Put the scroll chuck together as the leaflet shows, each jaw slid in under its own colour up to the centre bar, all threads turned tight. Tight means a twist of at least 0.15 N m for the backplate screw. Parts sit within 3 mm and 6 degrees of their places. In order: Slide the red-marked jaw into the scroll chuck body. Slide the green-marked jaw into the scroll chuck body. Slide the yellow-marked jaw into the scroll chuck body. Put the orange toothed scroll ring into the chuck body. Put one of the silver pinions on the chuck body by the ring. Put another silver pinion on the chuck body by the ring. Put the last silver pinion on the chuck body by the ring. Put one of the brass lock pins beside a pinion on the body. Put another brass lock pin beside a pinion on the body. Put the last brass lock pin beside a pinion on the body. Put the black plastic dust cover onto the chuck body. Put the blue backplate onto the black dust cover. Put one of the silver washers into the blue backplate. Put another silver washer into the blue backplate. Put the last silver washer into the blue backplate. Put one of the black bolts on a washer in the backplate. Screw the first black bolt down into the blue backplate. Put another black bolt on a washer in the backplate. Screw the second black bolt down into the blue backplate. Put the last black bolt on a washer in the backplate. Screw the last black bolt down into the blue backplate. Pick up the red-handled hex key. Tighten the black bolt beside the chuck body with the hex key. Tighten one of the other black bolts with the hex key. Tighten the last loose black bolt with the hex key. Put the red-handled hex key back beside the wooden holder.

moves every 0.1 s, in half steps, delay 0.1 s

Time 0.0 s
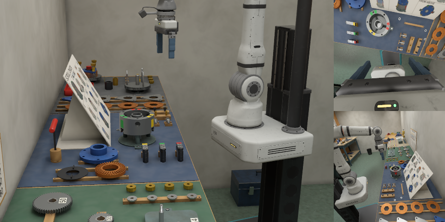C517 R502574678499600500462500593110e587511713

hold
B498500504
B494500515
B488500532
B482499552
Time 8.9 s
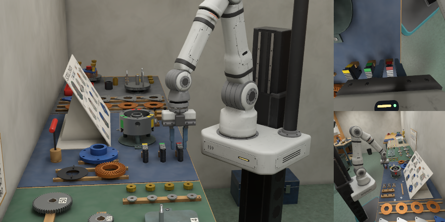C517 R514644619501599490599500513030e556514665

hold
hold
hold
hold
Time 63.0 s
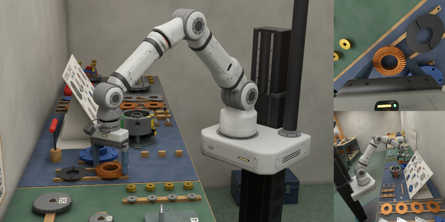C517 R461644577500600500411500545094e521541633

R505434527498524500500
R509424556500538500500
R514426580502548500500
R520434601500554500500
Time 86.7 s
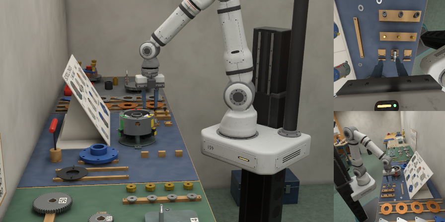C517 R487632701500600499598500521036e555513686

R515518522500510500500
R509510511
R503504506
hold
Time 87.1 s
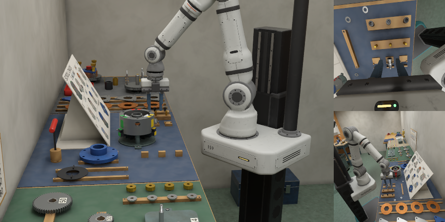C517 R491637706500600500599500512036e553513687

hold
hold
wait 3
R500512498500500500494
R498524498
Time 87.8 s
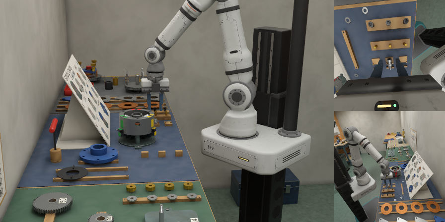C517 R491637707500600500599500513036e553513687

R498538498
R498544498
R500538498
R500526500
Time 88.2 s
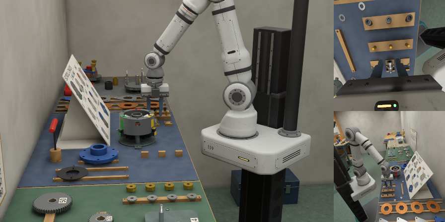C517 R490644706500600500599500513036e548514689

hold
hold
R500500500
R500500500500500500470
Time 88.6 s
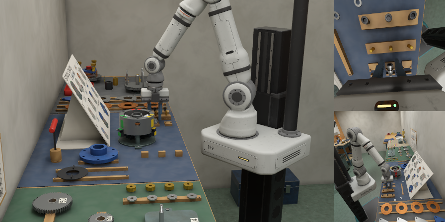C517 R490647706500600500599500513030e545515690

hold
hold
hold
hold
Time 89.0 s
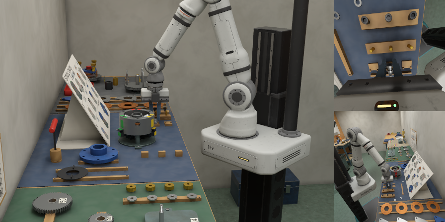C517 R490647706500600500599500513017e545515690

hold
R500486498500498500500
R499472494500492500500
R498460482500474500500
R496452465500454500500
R492442447500430500500
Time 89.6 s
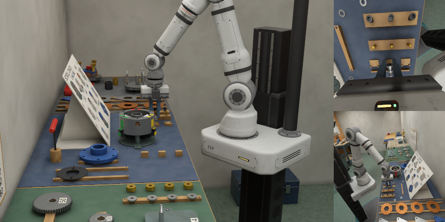C517 R490642705500600500598500520017e549514688

R490432432500412500500
R490430418498398500500
R489432408498392500500
R488440400498390500500
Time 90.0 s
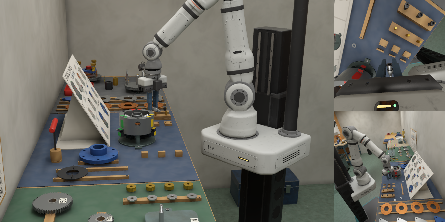C517 R488630692500600501571500570017e559512683

R487446396498390500500
R485456391498388498500
R486464387498388498500
R486476385498388500500
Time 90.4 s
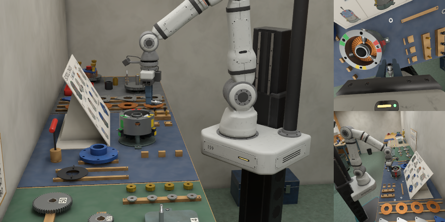C517 R486618671500600500502500600017e564511680

R486482383498388500500
R486490381498390500500
R484498383498390500500
R485506389498396500500
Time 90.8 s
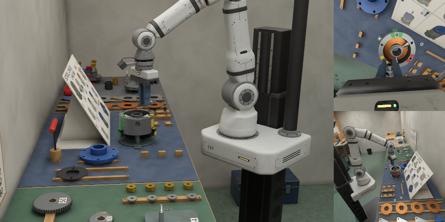C517 R483614648500600501431500572017e559512676

R488514402498406500500
R490522418498420500500
R492532437498432500500
R494544463498450500500
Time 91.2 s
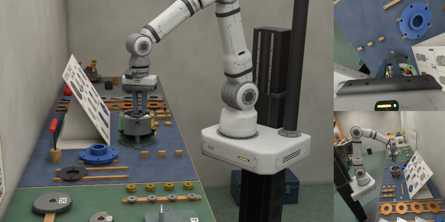C517 R480617626500600500400500508017e549515667

R498552486500468500500
R500544500500486500500
R501528504
R501514504500500500500
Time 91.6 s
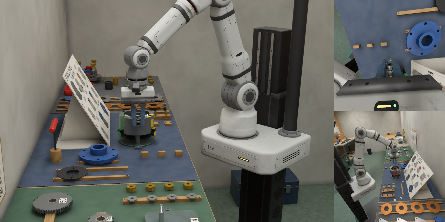C517 R480625623500600500401500488017e545516664

hold
hold
hold
hold
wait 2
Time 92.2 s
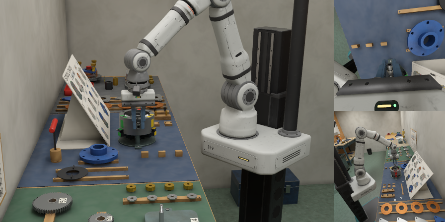C517 R480627624500600500401500488017e545517664

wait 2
R497506506
R496512514500502500500
R495512522
R497504528
R497500528
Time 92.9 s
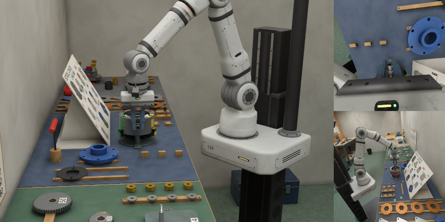C517 R479629626501600500401501489017e544517664

R497500524
R497500522502500500500
R497500522
R497498524
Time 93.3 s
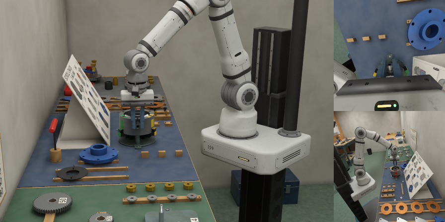C517 R479629631500600500401500489017e544516666

R497500522
R498498516
R499498512
hold
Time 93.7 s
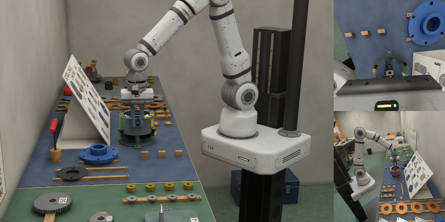C517 R478629635500600501401500489017e545516668

hold
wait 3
R500500500
hold
hold
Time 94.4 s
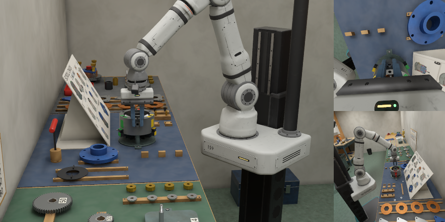C517 R478629635500600501401500489017e545516668

hold
R500498500498500500513
hold
R500498502500500500500
hold
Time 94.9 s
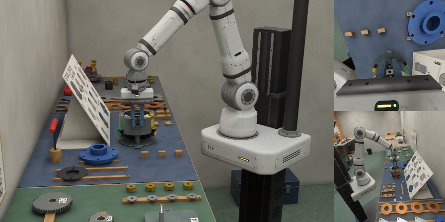C517 R478629636500600500401500489024e545516668

R500500500
hold
R500496498
R500486496
R500472496500500500496
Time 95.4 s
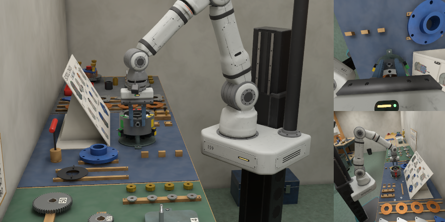C517 R478629636500600501401501489030e545516668

R502460502
R501454522
R501456559
R501464591
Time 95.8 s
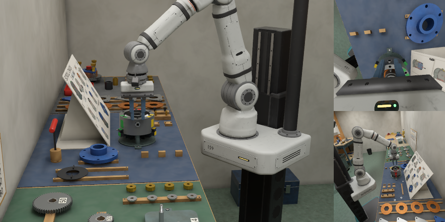C517 R478622637500600501401500489026e549514670

R502474615
R501486625
R500500631
R502516631500500500500
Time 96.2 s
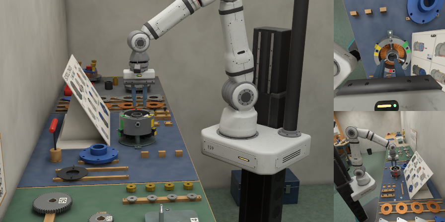C517 R479616658500600500401500489026e557512677

R502528629
R502538627
R501544625502498500500
R501548621
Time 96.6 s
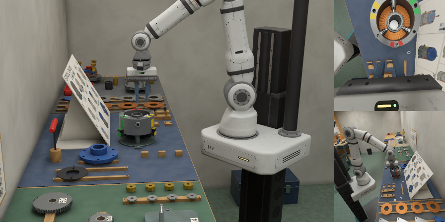C517 R479621683500600499401500489026e557512682

R502546611
R502542599
R500536581
R501530561
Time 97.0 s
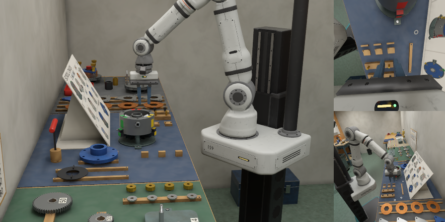C517 R480630706500600499401500488026e550514687

R499520540
R501512524
hold
hold
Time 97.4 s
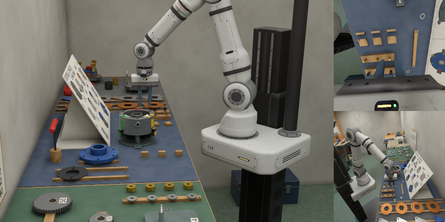C517 R480634715500600500401500488026e546515691

hold
hold
hold
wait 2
R500508500500500502494
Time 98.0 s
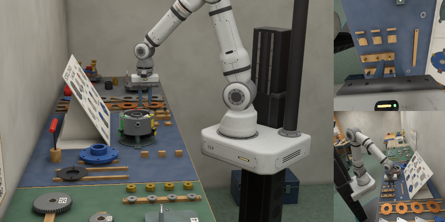C517 R480634715500600500401500488026e546515691

R500520500
R500532498
R498538498
R500532498
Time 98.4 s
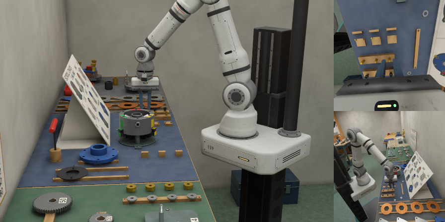C517 R480639715499600500401500488020e544516692

R500522500
R500510502
hold
hold
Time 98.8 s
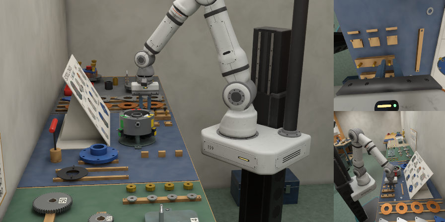C517 R480643715499600500401499488020e540517693

R500500498500500500480
hold
R500500500
hold
hold
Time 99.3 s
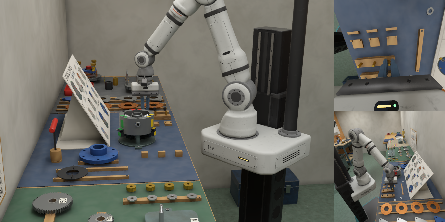C517 R480643715499600500401499488007e540517693

hold
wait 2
R500488500
R500478498
R499470488
